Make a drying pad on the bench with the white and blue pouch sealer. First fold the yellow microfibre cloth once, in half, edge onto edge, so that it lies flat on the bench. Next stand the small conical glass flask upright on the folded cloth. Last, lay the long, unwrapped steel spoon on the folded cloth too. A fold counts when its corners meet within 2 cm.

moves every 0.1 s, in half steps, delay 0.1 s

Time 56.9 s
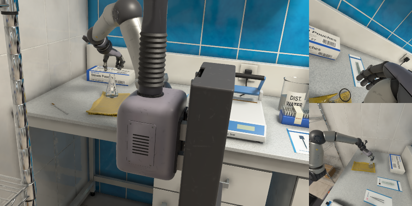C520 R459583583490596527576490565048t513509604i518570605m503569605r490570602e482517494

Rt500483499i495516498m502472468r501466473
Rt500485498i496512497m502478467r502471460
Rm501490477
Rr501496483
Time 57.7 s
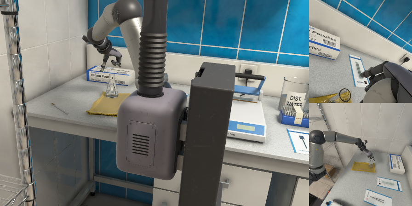C520 R459583583490596527576490565059t512489603i513585605m505536564r492533557e482517494

R480498482494500497500t500503501i500501500
R467498475487500495500
R457500468483500494500t500507502i500497501
R452500463481500494500t500512502i500491502m500500498r500500499
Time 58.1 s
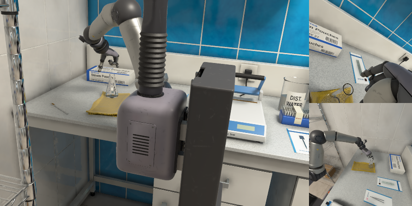C520 R455583580492597523575491565056t512492604i513586605m505536563r492534555e481517494

R450502461481500492500t500505499i499495499m500500499r500500501
R452502461481500492500t500502501i500497501r500500501
R452506461481498494500t500497499i500502499m500500501
R452508461483498494500t500501495i500498495
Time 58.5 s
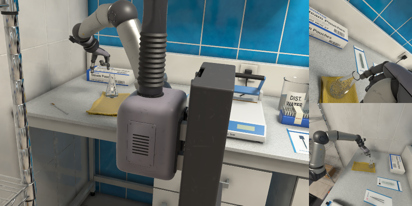C520 R447583574496599512575495566047t512499605i512581606m505536562r492534556e479519496

R450512461485498495500t500501497i500497496e470518501
R450516459489498495500t500503494i500497493e470518501
R450520459492498497500t500504493i500498494e477518506
R452524459494498497500t500504493i500497494e484518516
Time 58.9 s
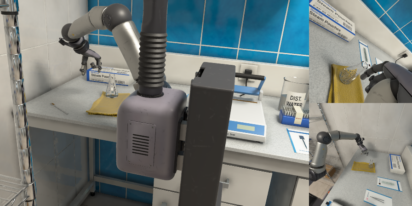C520 R438586567499600504574498567042t513502601i513576601m505536562r492534556e474522497

R454528461494500499500t500505493i500496494e481518514
R454532461t500505494i500496494e479518510
R452536461498498500500t500505496i500496496e475520507
R452538459e477522510
